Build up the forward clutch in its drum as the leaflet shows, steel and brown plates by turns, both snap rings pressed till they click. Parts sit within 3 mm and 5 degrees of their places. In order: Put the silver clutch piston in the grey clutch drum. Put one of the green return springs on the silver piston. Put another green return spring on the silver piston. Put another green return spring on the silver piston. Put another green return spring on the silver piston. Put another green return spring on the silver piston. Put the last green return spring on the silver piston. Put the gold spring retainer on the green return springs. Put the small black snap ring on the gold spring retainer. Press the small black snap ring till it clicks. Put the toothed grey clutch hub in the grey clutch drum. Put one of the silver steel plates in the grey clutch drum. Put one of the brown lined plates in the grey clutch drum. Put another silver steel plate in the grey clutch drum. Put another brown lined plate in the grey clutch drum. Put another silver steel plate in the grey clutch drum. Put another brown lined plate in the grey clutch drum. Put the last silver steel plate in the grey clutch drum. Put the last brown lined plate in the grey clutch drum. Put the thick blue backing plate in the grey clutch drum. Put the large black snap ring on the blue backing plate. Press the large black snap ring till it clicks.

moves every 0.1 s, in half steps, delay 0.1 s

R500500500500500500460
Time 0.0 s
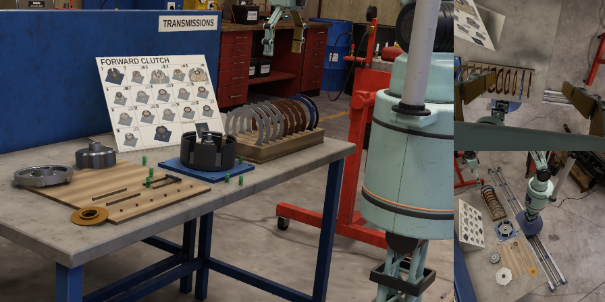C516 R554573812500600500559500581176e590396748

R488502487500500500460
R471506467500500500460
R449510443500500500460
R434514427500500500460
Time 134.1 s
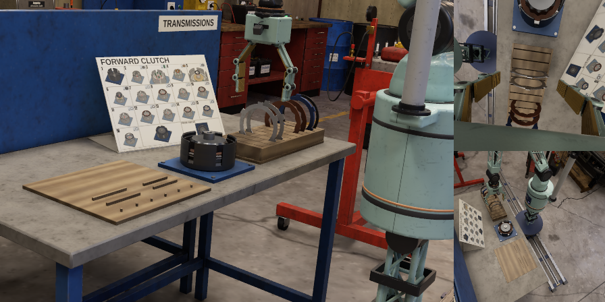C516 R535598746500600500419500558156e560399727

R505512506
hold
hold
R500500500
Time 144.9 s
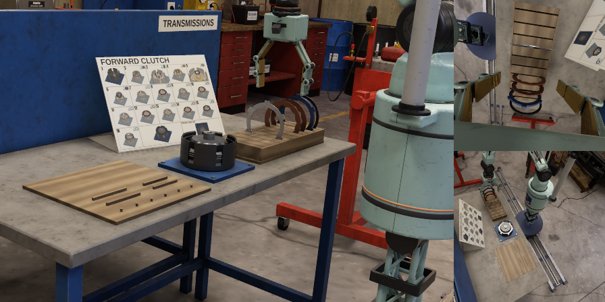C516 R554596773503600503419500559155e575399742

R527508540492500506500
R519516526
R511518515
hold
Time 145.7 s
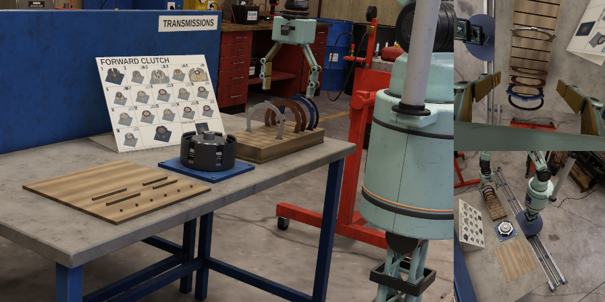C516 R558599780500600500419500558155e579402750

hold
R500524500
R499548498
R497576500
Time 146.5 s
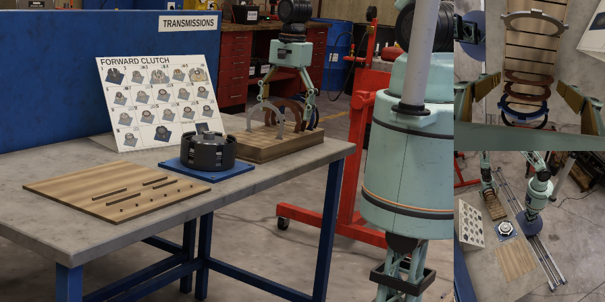C516 R558621780501600499419501558155e567420766

R500534500
R500516500
hold
hold
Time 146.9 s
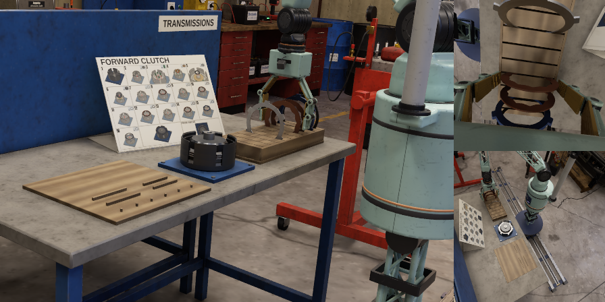C516 R558626779500600500419500559155e565424769

R500498500500500500474
hold
hold
hold
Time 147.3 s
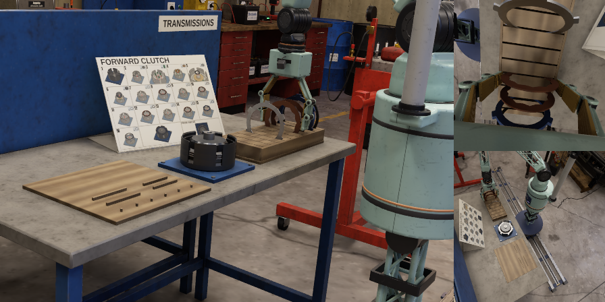C516 R558626779500600500419500559137e565424769

hold
hold
R500496500
R500472500
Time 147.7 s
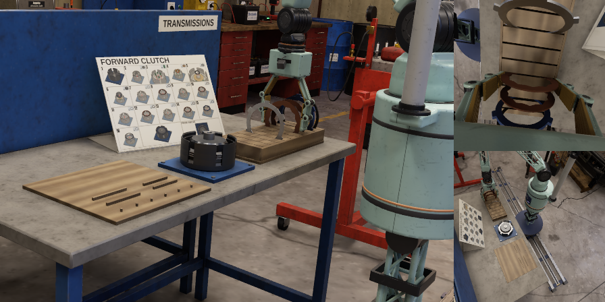C516 R558625780500600500419500559137e565423769

R500442500
R502410499
R500396497500500500500
R497404492503500498500
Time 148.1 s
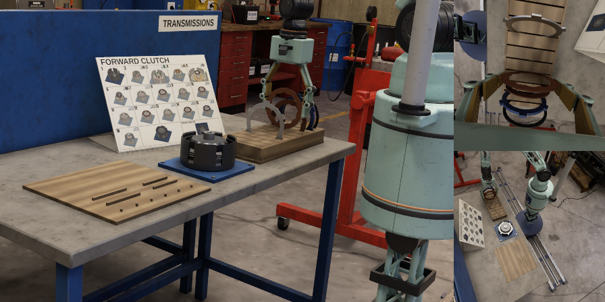C516 R558606779500600501419499559137e573409757

R491418487508500494500
R487430485510500490500
R485444479512498489500
R482460476513498491500
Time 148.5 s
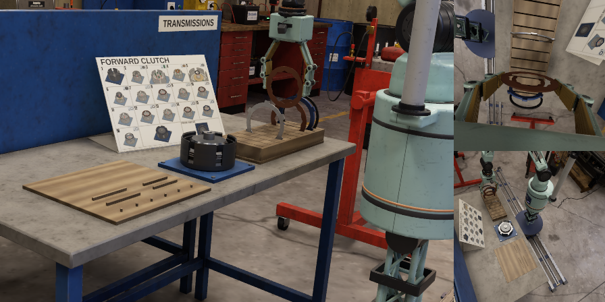C516 R556593776505600507419500558137e576398740

R478470474513500491500
R480470473513500491500
R478474469515498489500
R473482460518498487500
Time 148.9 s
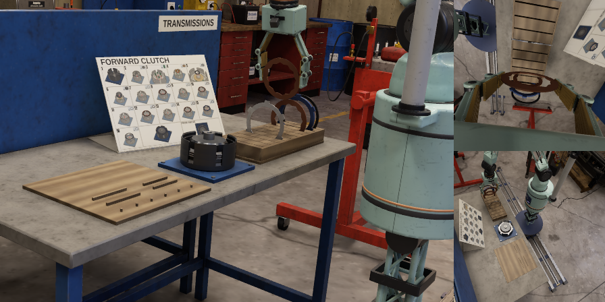C516 R551587770512598518418499557137e572394728

R468486454519500486500
R464488452522500486500
R466492450521500487500
R463498450521498487500
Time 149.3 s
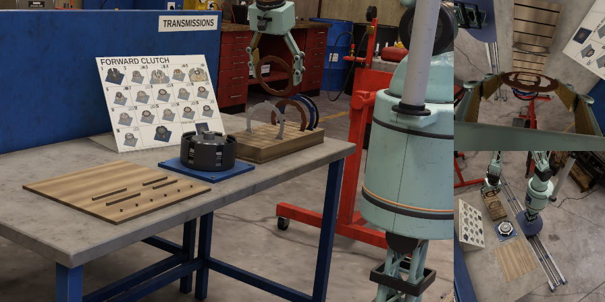C516 R544584760521592533418498557137e559395713

R466502450519498486500
R465504449521500485500
R464506447521500485500
R460508445521498485500
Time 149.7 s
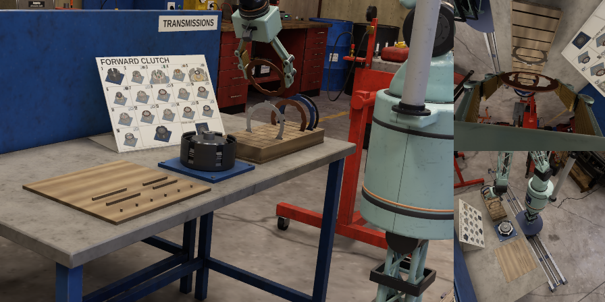C516 R535585748531581549417498556137e542401699

R461510444523498483500
R459512441524498485500
R455514436527498483500
R453514433529500481500
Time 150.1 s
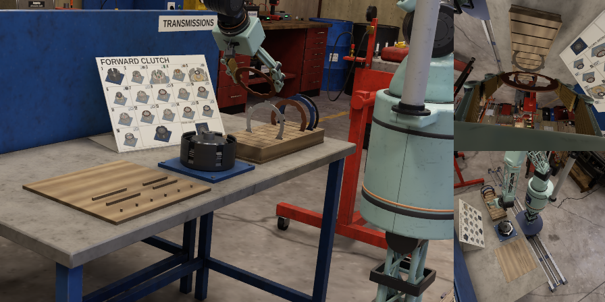C516 R528587737538569562416498554137e523414682

R448516429529498479500
R448516426531498478500
R446518423533498478500
R446522423533498478500
